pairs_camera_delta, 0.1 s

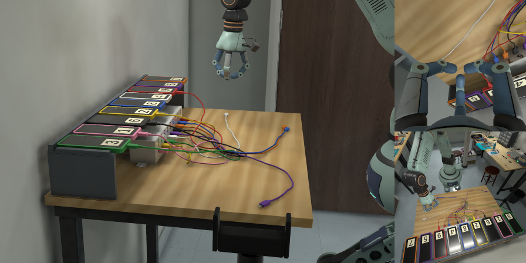R 99 -167 1547, -7 94 32, -95 3 -30, 15, tips 0 -15 133, 14 8 133, -13 8 133. Base. Camera 474, 1 -95 -31

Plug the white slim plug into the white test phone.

position x=+0 y=+7 z=+49 rotation rx=+0.8 ry=+8.5 rz=+1.5 grip=-1 thumb thumb_x=+0 thumb_y=-1 thumb_z=+0 index index_x=+1 index_y=+0 index_z=-1 middle middle_x=+0 middle_y=+0 middle_z=+0
